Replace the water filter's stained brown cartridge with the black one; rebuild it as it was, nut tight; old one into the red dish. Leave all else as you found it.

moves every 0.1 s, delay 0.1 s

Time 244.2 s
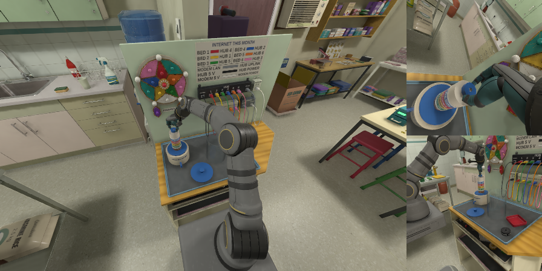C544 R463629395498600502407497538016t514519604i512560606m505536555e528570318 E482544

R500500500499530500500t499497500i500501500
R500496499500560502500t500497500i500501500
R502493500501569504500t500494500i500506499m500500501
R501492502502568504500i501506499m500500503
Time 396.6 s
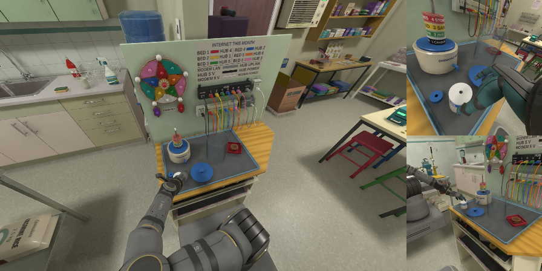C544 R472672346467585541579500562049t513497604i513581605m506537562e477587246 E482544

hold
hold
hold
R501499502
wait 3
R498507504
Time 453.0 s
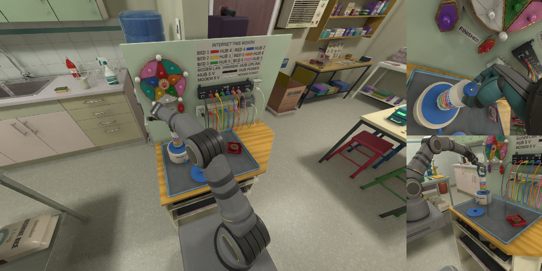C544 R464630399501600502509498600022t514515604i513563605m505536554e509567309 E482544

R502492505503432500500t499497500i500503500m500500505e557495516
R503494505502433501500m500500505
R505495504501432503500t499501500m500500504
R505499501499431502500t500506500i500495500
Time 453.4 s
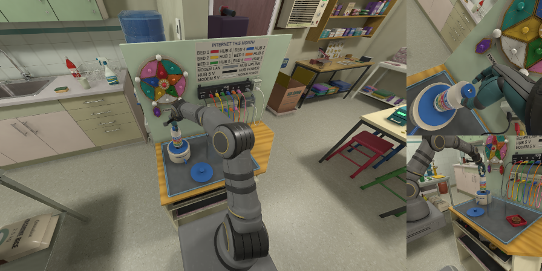C544 R464629400500600504442497581027t513512604i513566605m505536560e523566313 E482544

R504504500498431500500
R502507499498456499500i500495500
R499506499498501499500t500504500i500495500
R499499499499543500500t500504500i500500501
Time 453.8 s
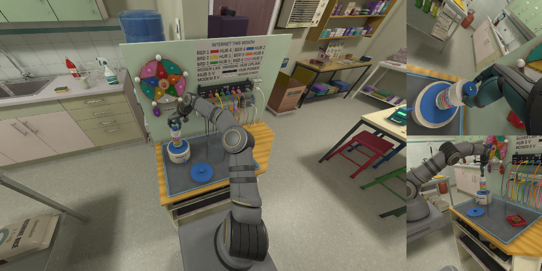C544 R465630399499600501405499530018t513518604i513561605m505536562e532583327 E482544

R501494500500565503500i500501500
R502492501501571505500t500502499i500497499
R500491503502571504500t501506498i501491498m500501499
R498492502503571502500t501511497i501487497m500500497
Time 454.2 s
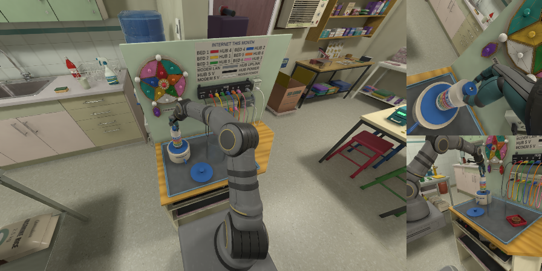C544 R465629400498600501455498589016t512519604i513560605m505536562e523566313 E482544

R498495499502571500500
R498498497502571499500t501507499i500495499m500500499e447520497
R498500497500569499500t501501500i500501500m500500502
R498501497498556500500t501499500i500502500m500500502
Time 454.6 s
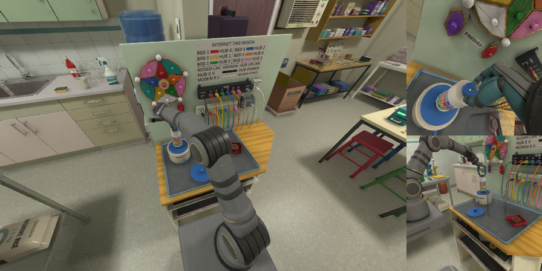C544 R464630399500600503536497593016t511520604i513560605m505536560e504571310 E482544

R499501499498515500500t501498500i500502500
R501501500499471500500t501497500i500502500
R503498500501440499500t500496500i500501500
R503496500503430499500t500495500i500503500m500500501
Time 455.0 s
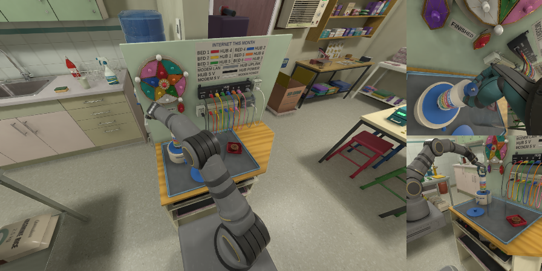C544 R464630399500600501536499593020t512517604i513563605m505536561e502574312 E482544

R501493502504429499500i500503500
R500492505504430500500t501497500
R504494505502431502500
R508498504501431503500t501503500i500498500e561537544
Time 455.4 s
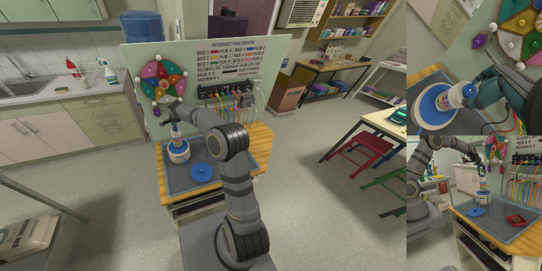C544 R464629400500600504445497584026t512513604i513566605m505536562e524567314 E482544

R506500502499434502500t500505500i500495500
R500501501498438499500
R496504499498450497500t500504500i500495500
R497505498498469497500t500503500i500501500
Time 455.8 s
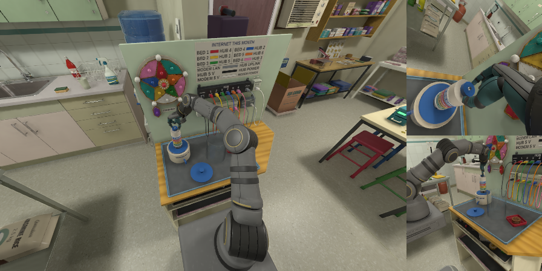C544 R464629400499600501403499524019t513518604i513561605m505536562e531585328 E482544

R500503498t500500501i500502500
Rt500503500i500496500
Rt500507499i501490499m500500498
Rt501512497i502486497m500500497
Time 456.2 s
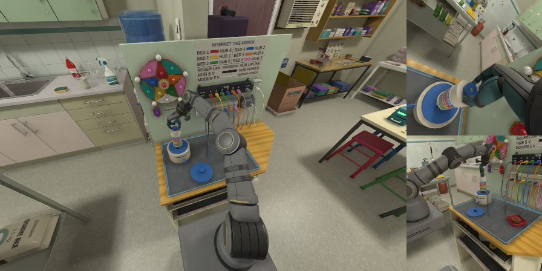C544 R464630399500600500401500512017t513519605i513560605m505536562e528588330 E482544

hold
Rt501513497i502486497m500500497
R501500500500504500500t501513497
R501500500500510500500m500500497
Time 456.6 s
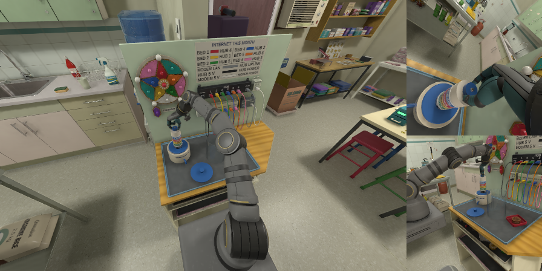C544 R464630399500600500401500513015t513520604i513558605m505536558e528588330 E482544

R501500500500519500500t501514497
R502500500500527501500i501486496m500500497
R502500500500532501500
R502499500500534501500
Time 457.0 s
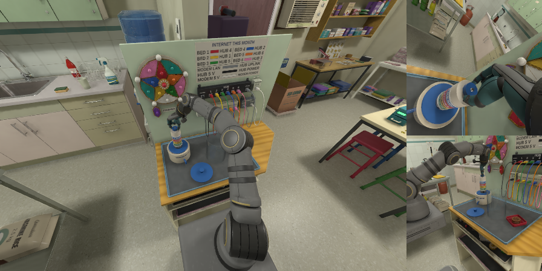C544 R464630399500600500409499541015t512520604i513558606m505536555e532580326 E482544

R501499501500534501500m500501498
R501498501500534500500
R501498501501535500500
R500498501501535500500
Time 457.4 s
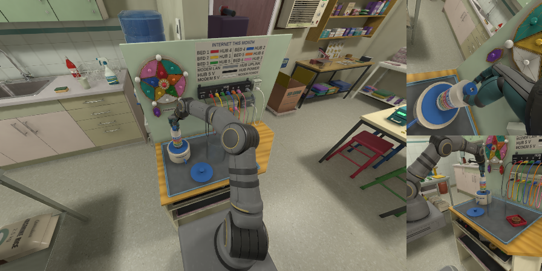C544 R464630399499600500429499570015t512520604i513558606m505537553e530572320 E482544

R500498501501535501500
R500498500500534501500
R500498500500534500500
R500498500500535500500
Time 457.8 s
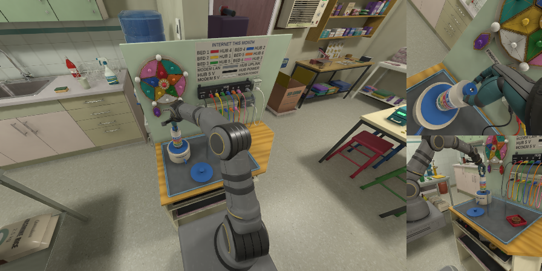C544 R464630399499600501464499593015t512520604i513558605m505537553e521566313 E482544

R500498500501535500500
R500499500501535500500t503514496m500501500
R501499500500535500500
R501499500500535500500e478514505
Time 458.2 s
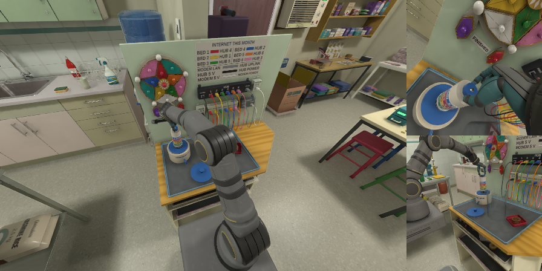C544 R464630399500600501510499599016t513520604i513558605m505538553e509568309 E482544

R500499499500534500500
R500500498500534500500
R500500499499534501500
R500500500499533501500
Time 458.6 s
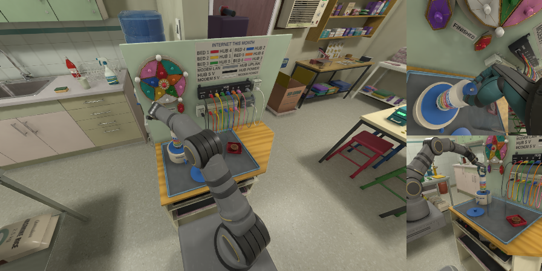C544 R464630399500600501545499589016t513520604i513559605m505538553e503573311 E482544

R500500500499524501500
R501500500500513500500
hold
hold
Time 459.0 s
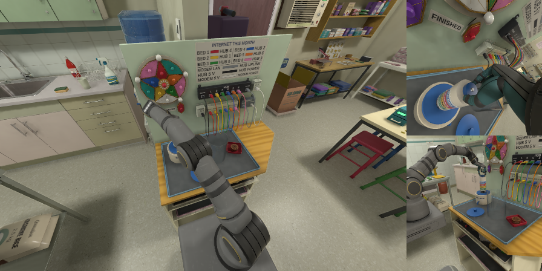C544 R464630399500600501567500574016t513520604i513559605m505538553e497582315 E482544

hold
R500499500499497500500t501507499i501492499
R500499499500491500500t500501500i500499500
R500499498500471500500t500499500i500501500
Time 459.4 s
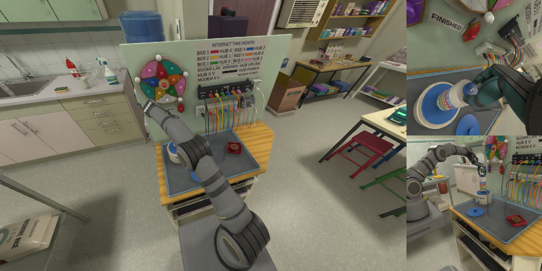C544 R464630399500600500566500575016t513520604i513559606m505538553e497582315 E482544

R500499497501451500500t500498500i500501500
R501497499502436499500t500498500i500501500
R502495501503431499500t500497500i501501500
R501494504503431500500t500494500i501506499m500499503
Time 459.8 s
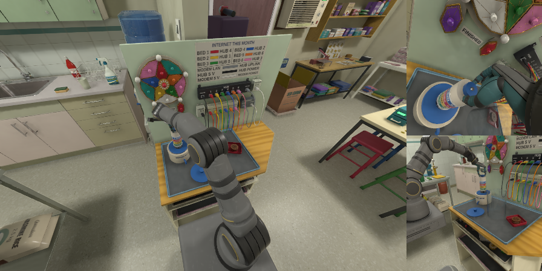C544 R464630399501600501514498599020t513518604i512562606m505538553e506569310 E482544

R502493505503432501500t500494500m500500505
R504495505502432501500m500500505e561519535
R505497504501431502500t500503500i500498500m500499507
R505501502499431501500t500506500i500495500
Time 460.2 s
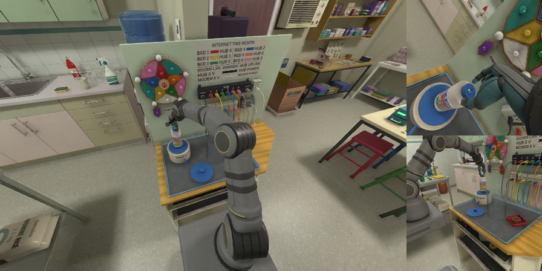C544 R464629400499600504429497570027t513513604i513567605m505537559e529570318 E482544

R504506500497433500500
R501507498497450498500t500504500i500495500
R498505498498472498500t500504500
Ri500496500
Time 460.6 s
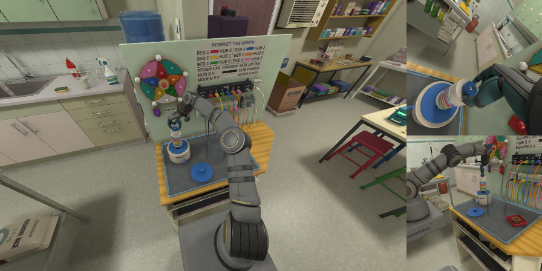C544 R465630399499600501401499514018t513519604i513562605m505536562e529588330 E482544

R499499499t500501500i500502500
Rt500504499i500497499
Rt501509498i501491498m500500498
Rt501511497i501489498m500500497
hold
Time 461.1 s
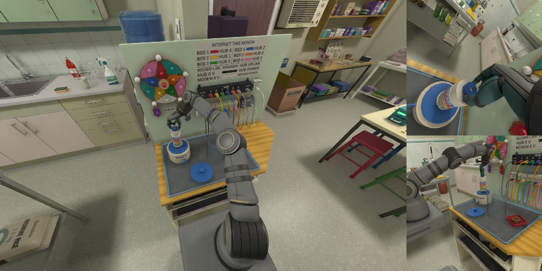C544 R464630399500600500401500512016t513520604i513560605m505537560e528589330 E482544

Rt501512497i501490498m500500497
hold
R499499499i501489498m500500497
hold
Rt501513497m500500497
Rt501514497
Rm500500498
hold
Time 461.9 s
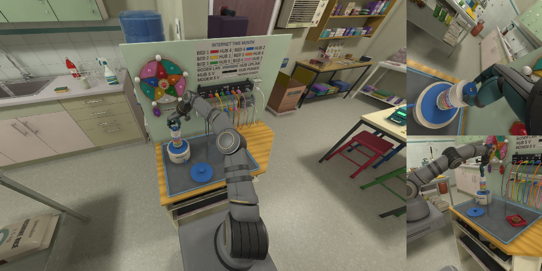C544 R464630399500600500401499512016t513520604i513559605m505537555e528589330 E482544

R500500500500502500500
R500500500500506500500m500501499
R500500500500513500500
R500500500500522500500
R501500500500530500500
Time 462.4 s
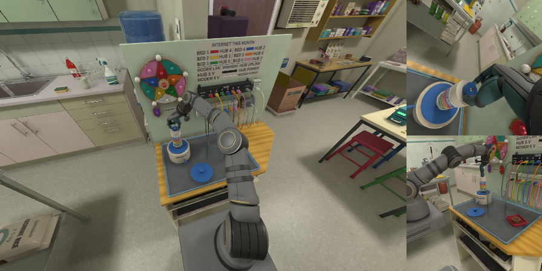C544 R464630399500600500402500519016t512520604i513559605m505537553e529587329 E482544

R501499500500533501500
R501499500500534501500
R500498500500534501500
R500498500500535500500
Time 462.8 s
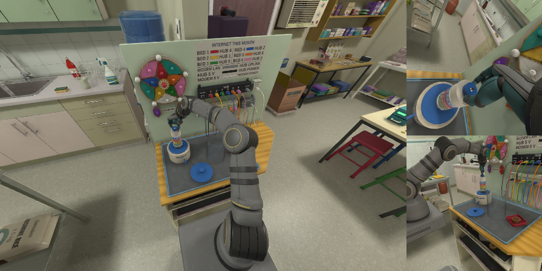C544 R464630399499600500418499558016t512520604i513559605m505538553e531574321 E482544

R500498501500535500500
R500498501500535500500
R500498501501534500500
R500498500501534500500
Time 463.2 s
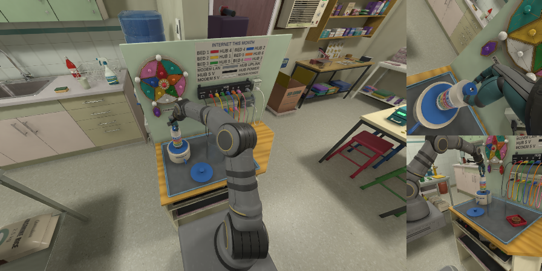C544 R464630399499600500449499586016t512520604i513559605m505538553e522567314 E482544

R499498501501534500500
R499498500500535500500
R500499500500535500500
R500499500500535500500
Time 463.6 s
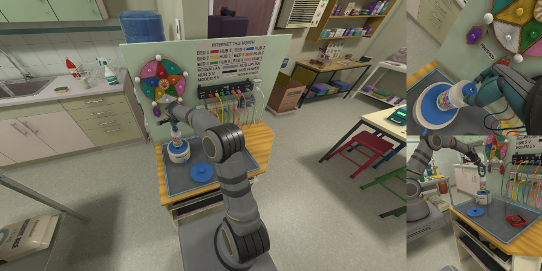C544 R464630399500600501488499599016t511520604i513559605m505538553e512566310 E482544

R500499500500535500500
R500499500500535500500
R500500499500535500500
R500500499500535500500t504513497i501489497
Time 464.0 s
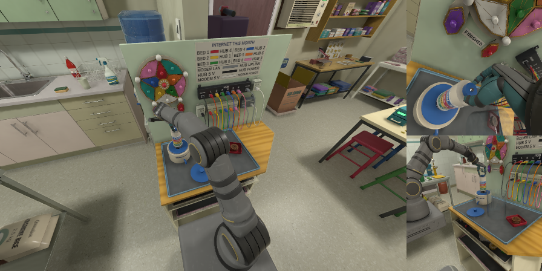C544 R464630399500600501524499597016t511520604i513559605m505538553e506569310 E482544

R500500500499535500500
R500500501499530500500
R501500500499519500500
R501500500t505513497
